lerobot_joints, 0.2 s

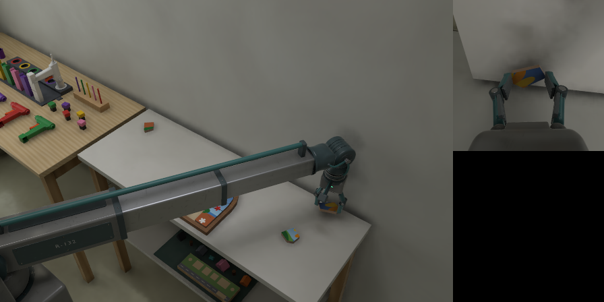R joints 29 88 245 245 0 -88 -39, 883 -456 47, 1 0 -100, -18 98 0, 62. Torso joints 603. Base. Camera -45 -809 1116, 57 48 -66, 63 -78 -2
{"j1.pos": 28.8, "j2.pos": 87.7, "j3.pos": 245.0, "j4.pos": 245.0, "j5.pos": 0.2, "j6.pos": -87.5, "j7.pos": -39.4, "grip.pos": 64, "t1.pos": 602.8, "forward.pos": 0.0, "left.pos": 0.0, "turn_left.pos": 0.0}

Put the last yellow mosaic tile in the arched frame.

{"j1.pos": 28.6, "j2.pos": 87.8, "j3.pos": 243.6, "j4.pos": 243.6, "j5.pos": 0.2, "j6.pos": -87.6, "j7.pos": -38.5, "grip.pos": 59, "t1.pos": 602.8, "forward.pos": 0.0, "left.pos": 0.0, "turn_left.pos": 0.0}
